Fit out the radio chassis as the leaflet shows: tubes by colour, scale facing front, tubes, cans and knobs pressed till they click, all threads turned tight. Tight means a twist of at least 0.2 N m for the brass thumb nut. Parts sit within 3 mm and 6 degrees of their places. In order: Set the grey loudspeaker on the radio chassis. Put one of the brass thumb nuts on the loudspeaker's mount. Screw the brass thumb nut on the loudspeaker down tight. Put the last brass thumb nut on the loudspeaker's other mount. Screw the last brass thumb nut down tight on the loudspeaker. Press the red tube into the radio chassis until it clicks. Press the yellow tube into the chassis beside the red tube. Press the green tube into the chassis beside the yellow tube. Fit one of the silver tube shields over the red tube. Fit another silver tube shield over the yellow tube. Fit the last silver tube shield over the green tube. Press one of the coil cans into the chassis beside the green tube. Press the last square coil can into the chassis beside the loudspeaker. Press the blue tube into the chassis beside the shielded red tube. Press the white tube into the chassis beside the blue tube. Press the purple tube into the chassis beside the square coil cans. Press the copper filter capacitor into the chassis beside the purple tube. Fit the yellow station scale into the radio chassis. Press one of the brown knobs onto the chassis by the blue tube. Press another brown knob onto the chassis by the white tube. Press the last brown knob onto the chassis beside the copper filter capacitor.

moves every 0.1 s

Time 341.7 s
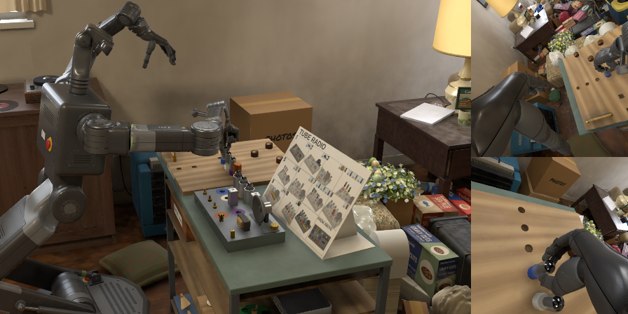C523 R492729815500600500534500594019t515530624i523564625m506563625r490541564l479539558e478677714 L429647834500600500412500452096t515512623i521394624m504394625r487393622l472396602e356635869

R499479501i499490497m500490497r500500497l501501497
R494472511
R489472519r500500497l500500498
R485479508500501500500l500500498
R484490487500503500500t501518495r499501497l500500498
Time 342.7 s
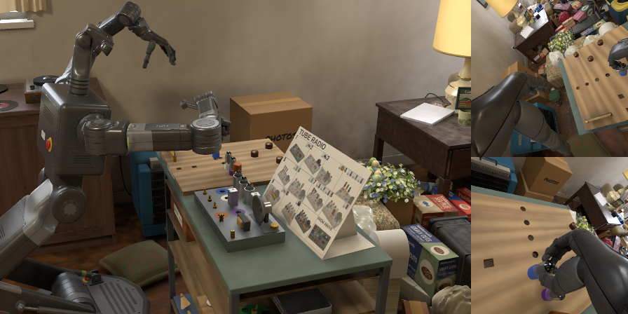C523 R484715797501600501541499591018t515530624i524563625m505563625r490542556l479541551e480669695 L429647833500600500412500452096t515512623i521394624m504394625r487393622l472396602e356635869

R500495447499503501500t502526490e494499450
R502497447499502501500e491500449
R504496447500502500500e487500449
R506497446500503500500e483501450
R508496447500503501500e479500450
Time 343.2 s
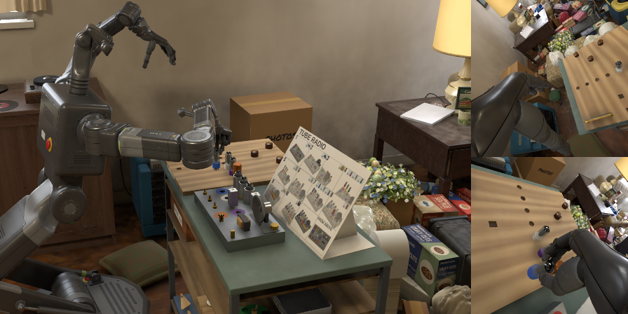C523 R486713768501600501545499589018t515530624i524562625m506563625r490542556l478542551e474669667 L429647833500600500412500452096t515512623i521394624m504394625r487393622l472396602e356635869

R509496448499503501500
R510496449499503500500
R511500452499503500500
R511504457
R507510473500501500500
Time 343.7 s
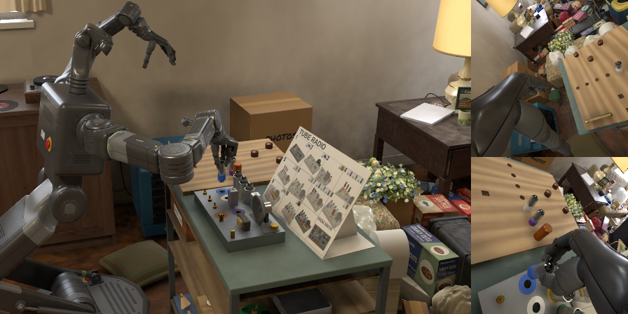C523 R492713742500600500550500587018t515530624i524562625m506563625r490542556l478542551e460670645 L429647833500600500412500452096t515512623i521394624m504394625r487393622l472396602e356635869

R503514489
R500511498
hold
hold
hold
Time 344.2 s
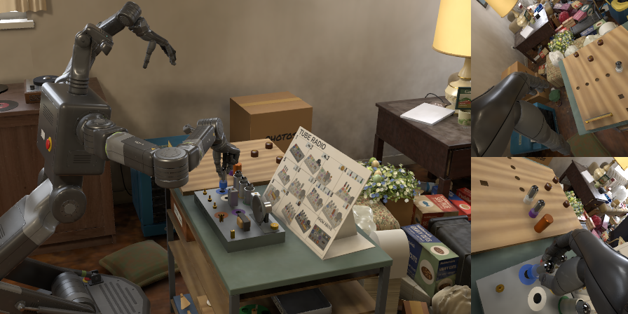C523 R493718739500600500550500587018t515530624i524562625m506563625r490542556l478542551e458671643 L429647833500600500412500452096t515512623i521394624m504394625r487393622l472396602e356635869

hold
hold
R499499501
R498499501
R498499501
hold
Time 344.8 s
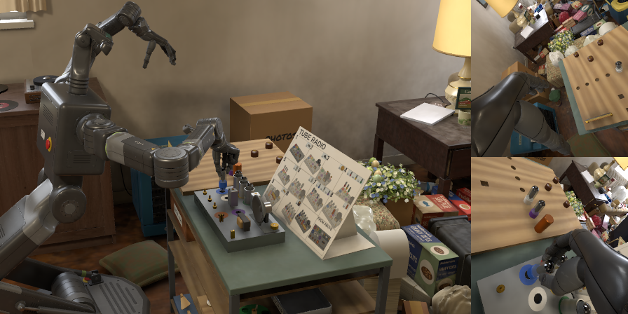C523 R492718740500600500550500587018t515530624i524562625m506563625r490542556l478542551e458671643 L429647833500600500412500452096t515512623i521394624m504394625r487393622l472396602e356635869

hold
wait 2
R497499499
R497501499499500499500
R498503500
R499504500
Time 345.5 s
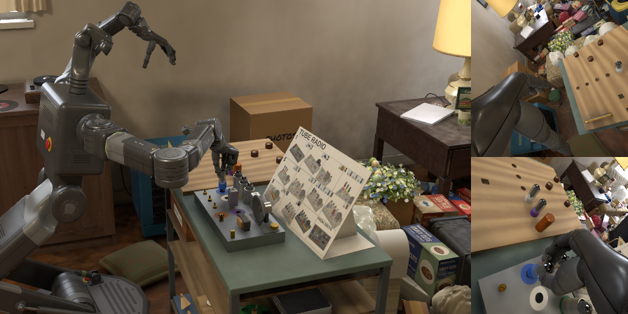C523 R492719739501600499550500586018t515530624i524562625m506563625r490542556l478542551e458672643 L429647833500600500412500452096t515512623i521394624m504394625r487393622l472396602e356635869

R499504500
R499504500
R499504500
R499504500
R499504500
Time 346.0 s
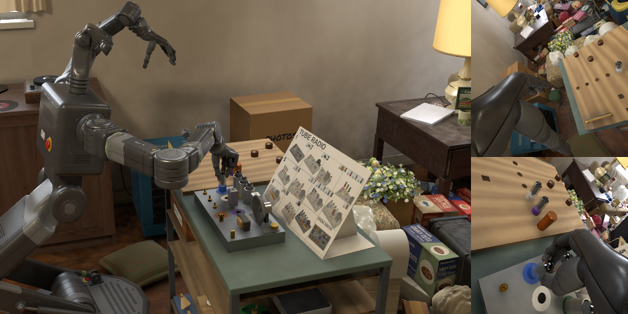C523 R492722739501600499550500587018t515530624i524562625m506563625r490542556l478542551e458672643 L429647833500600500412500452096t515512623i521394624m504394625r487393622l472396602e356635869

R499504500
R499504500
R499506499
R499508499
R499510499
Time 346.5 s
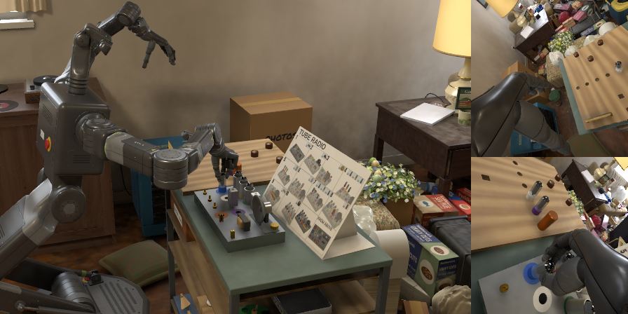C523 R492723740502600500550499587017t515530624i524562625m506562624r490542556l478542551e458673643 L429647833500600500412500452096t515512623i521394624m504394625r487393622l472396602e356635869

R499512499
hold
R499511499
R500500500500500501500
hold
R500501500500500500500
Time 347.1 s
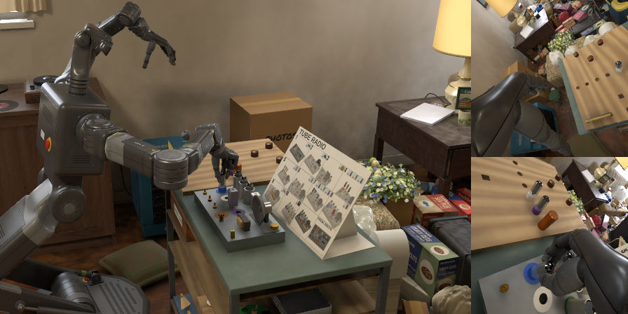C523 R492723740501600500550499586018t514529624i523561624m506562624r490542556l478542551e458673643 L429647833500600500412500452096t515512623i521394624m504394625r487393622l472396602e356635869

hold
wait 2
R499501499t502516496i499494499m500494498
R499502499t500502500i500499500m500499500
Rt500499500i500501500m500501500
R499500500499500501500t500499500i500501500m500501500
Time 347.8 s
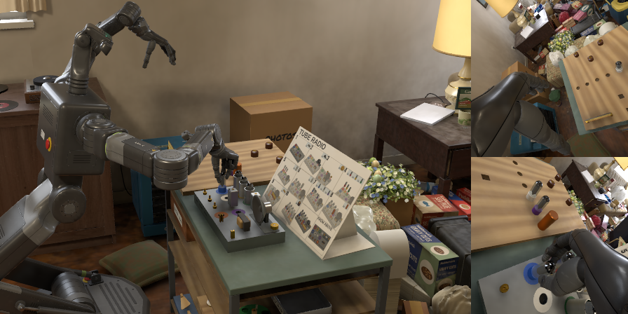C523 R492723740502600500550499587021t515527624i524562625m506563624r490542556l478542551e458673643 L429647833500600500412500452096t515512623i521394624m504394625r487393622l472396602e356635869

R499491500t500499500i500502500m500502500
R499480502t500498500i500502500m500502500
R500472512t500494500i500508500m500507500r500498502l500499501
R501471524r500498506l501498505
R502483538t501497500m500505501l500499504 L499500501
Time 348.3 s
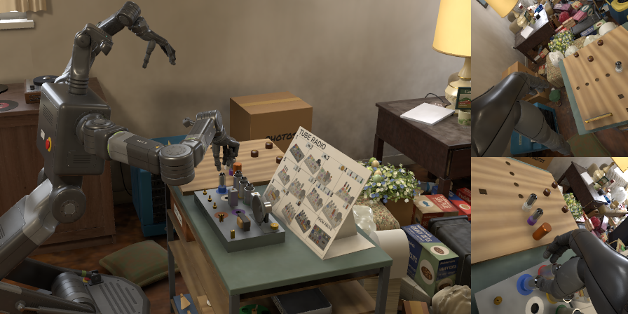C523 R493713747501600500550500586034t514521624i524571625m506570625r490540560l479540554e462671647 L429647833500600500412500452096t515512623i521394624m504394625r487393622l472396602e356635869

R503494549m500503501l501499506
R503500553r500500502e527498547
R502500554500500500500i500501501r500500502l501499504e524497550
R502500553r500500502l500500502e520498550
R502501552r500500502e516500551
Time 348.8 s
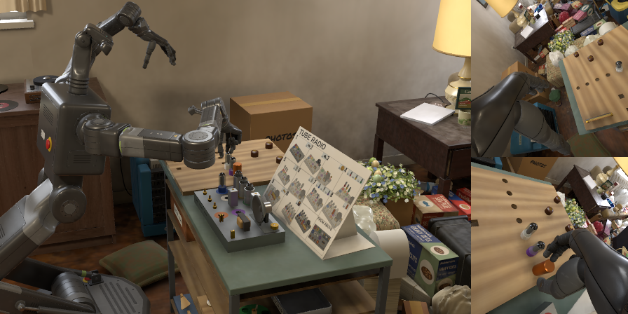C523 R494713775500600499550501587036t515521624i524572626m506572625r490540564l479539559e476670673 L429647833500600500412500452096t515512623i521394624m504394625r487393622l472396602e356635869

R503501552501501500500r500500502e512500551
R503501552
R503503549501500500500r500500501
R503506544
R501513526
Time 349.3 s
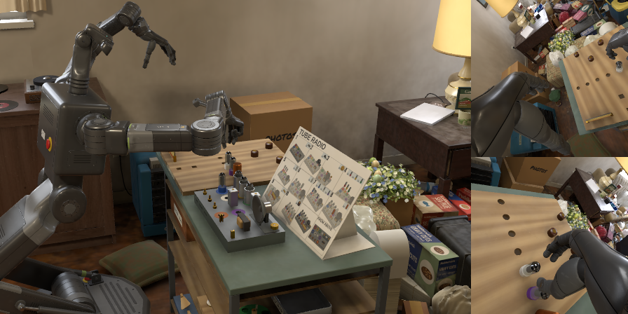C523 R496715800499600499550501586036t515521624i524572626m506572625r490540566l479539560e480671700 L429647834500600500412500452096t515512623i521394624m504394625r487393622l472396602e356635869

R500517509
R500512500
hold
hold
hold
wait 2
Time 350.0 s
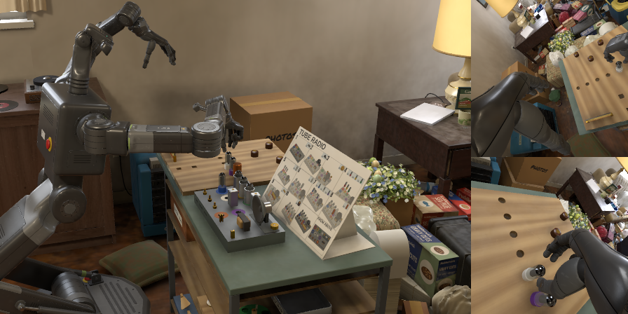C523 R496720802500600500551500586036t515521624i524572626m506572625r490540566l479539560e480674702 L429647834500600500412500452096t515512623i521394624m504394625r487393622l472396602e356635869

R500499498
hold
hold
hold
R500507499
R499515499t500503500i500496500m500497500
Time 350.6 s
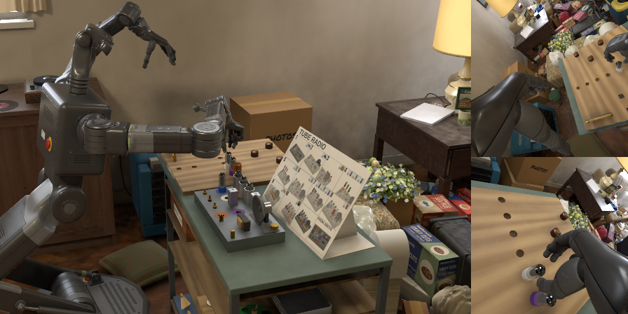C523 R496720802500600500551500586036t515521624i524572626m506572625r490540566l479539560e480674702 L429647834500600500412500452096t515512623i521394624m504394625r487393622l472396602e356635869

R499519499t500505500i500493500m500495500e499506501
R499517499t500505500i500493500m500495500
R500509499t500505500i500493500m500495500
Rt500504500i500493500m500495500
Rt500504500i500493500m500495500
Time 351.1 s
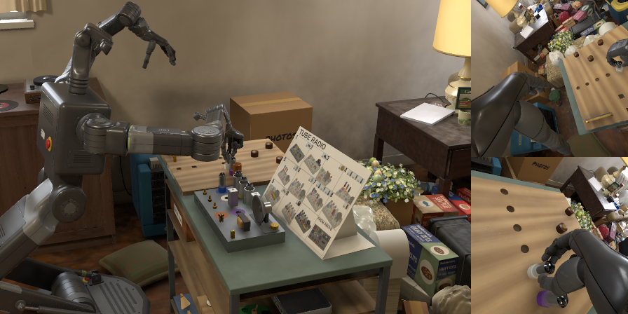C523 R496728802500600500551500586023t515527624i524564626m506566626r490540566l479539560e479677702 L429647833500600500412500452096t515512623i521394624m504394625r487393622l472396602e355635869

Rt500499500i499498499m500494500
R499499499m500497500
Rt501513497i499492498m500496498r500500499l500500499
Rt502523493i499488496m500494496r500500497l501500497
Rt502524493i498487496m500492496
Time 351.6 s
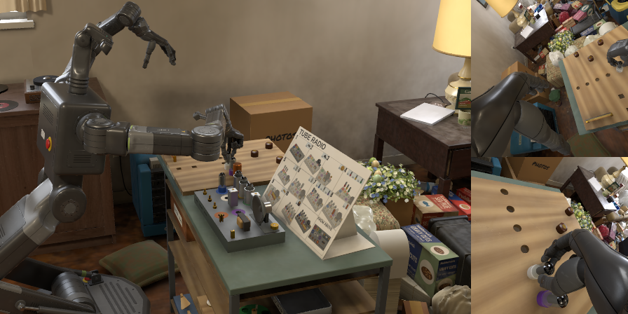C523 R496728802500600500551500586019t515528624i525561626m506562625r490540565l479539558e479677702 L429647834500600500412500452096t515512623i521394624m504394625r487393622l472396602e355635869

R499497499m499491496r500500497l501501497
R499488499r500500497
R499478502l500500498
R494472514r500500497l500500498
R488470522
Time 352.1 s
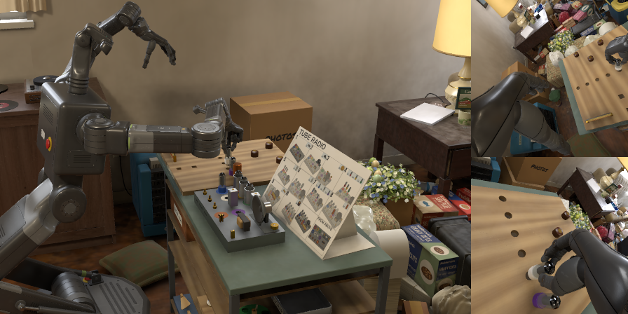C523 R496721804500600500551500586018t515528624i524561626m506562625r490540560l479540554e479674704 L429647833500600500412500452096t515512623i521394624m504394625r487393622l472396602e355635869

R484472507r500501497l500501498
R484476483
R489478462t503522493i497486496l500501498e502488466
R493479451t503525491i497485495m500489495r499501499e500488456
R496480447t503528490i497483494m500488495
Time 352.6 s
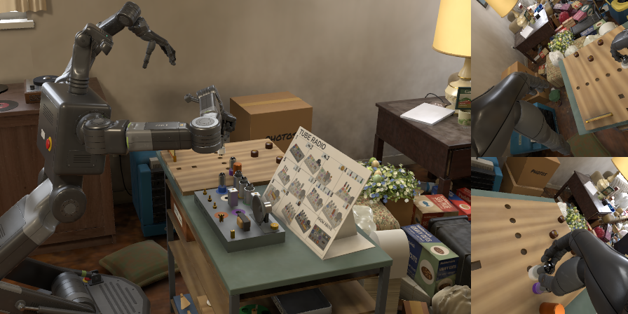C523 R489709794500600500551500586018t515528624i524561626m506562625r490541557l478541552e479667694 L429647833500600500412500452096t515512623i521394624m504394625r487393622l472396602e355635869

R497481447t503529489i497483493m500488494r500501499l500501499
R499483446r500501499
R500485446t504529489
R502487445
R504488445e479497451
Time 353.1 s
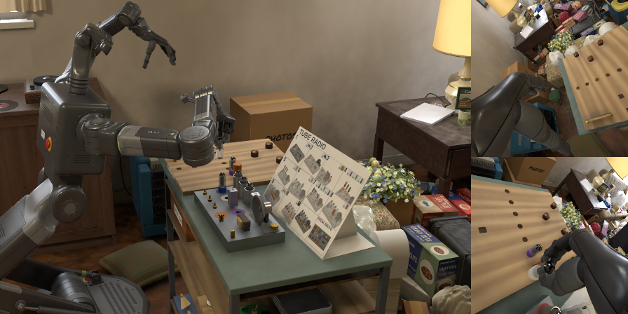C523 R489700766500600500551500586017t514529624i524560626m506562625r490542556l478542551e473666667 L429647833500600500412500452096t515512623i521394624m504394625r487393622l472396602e355635869

R507490445
R508491446
R509494446
R511497447t504526490i497485494m500489495r500501500
R511507453t504524492i497485495m500490496
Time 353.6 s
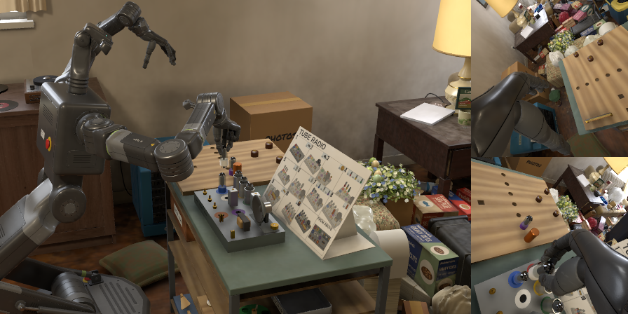C523 R494697737500600500551500586017t515529624i525560626m506562625r490543556l478542551e458667643 L429647833500600500412500452096t515512623i521394624m504394625r487393622l472396602e355635869

R510518461t503521494i497487496m499491497
R506533478t503521493
R501542493499500500500
R498538500
R499526500t503522493i497485495m500491496
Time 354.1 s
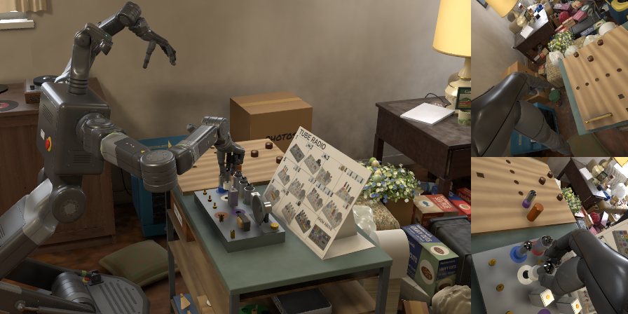C523 R497714726499600499550501586018t515529624i524561627m505562626r490543556l478542551e451671636 L429647833500600500412500452096t515512623i521394624m504394625r487393622l472396602e356635869

R499513500t502521494i498486495
hold
Rt502521493i497486495
hold
hold
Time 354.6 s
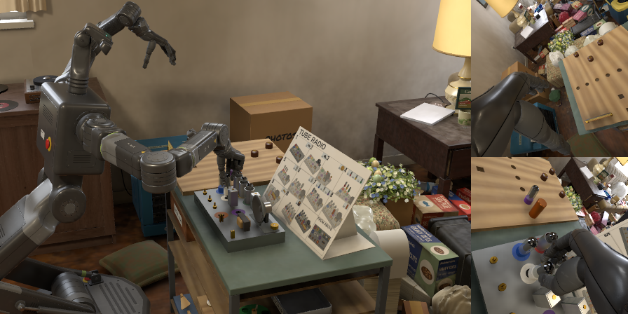C523 R497718726500600499551501586017t515528624i524560626m505562625r490543556l478542551e450672635 L429647833500600500412500452096t515512623i521394624m504394625r487393622l472396602e355635869

hold
R498498501
hold
R499498501
hold
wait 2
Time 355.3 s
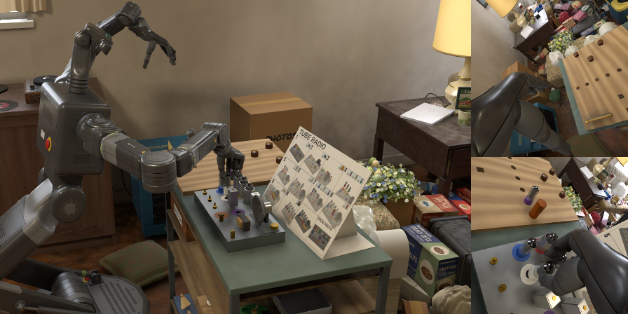C523 R496717726500600499551501586017t515528624i524560626m505562625r490543556l478542551e451672636 L429647833500600500412500452096t515512623i521394624m504394625r487393622l472396602e355635869

R499499501501500501500
R500499501502500502500
R500501501502500502500
R499503500
R499504500
